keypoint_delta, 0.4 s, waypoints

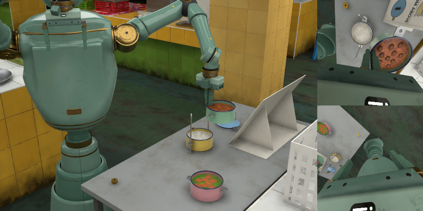R -316 333 1299, 0 100 0, -98 0 -19, 110. L 205 647 1532, 0 100 0, 78 0 -63, 5. Base. Camera 1661, -1 40 92, 100 1 0

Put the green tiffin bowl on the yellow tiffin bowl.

R500500500 L422513579499499497506500490 B500500500
